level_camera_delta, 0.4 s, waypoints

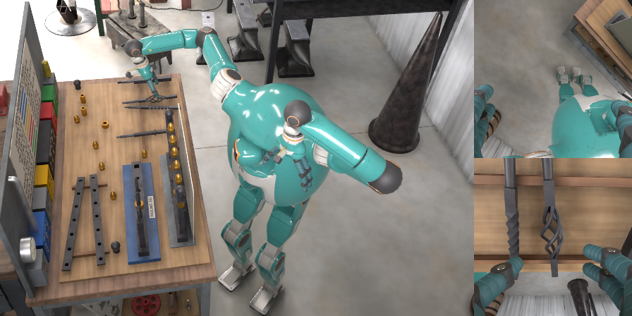R -267 1505 1776, 30 95 9, -25 -1 97, 67, tips 0 -43 145, 12 41 146, -12 41 147. L 211 1170 1031, 0 100 0, -78 0 63, 126, tips 0 75 145, 12 -74 147, -12 -74 147. Base. Camera 2446, 4 73 68, 100 -6 0

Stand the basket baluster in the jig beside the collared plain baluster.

R497518499500500500484t500510500i500490500m500490500 B500500500
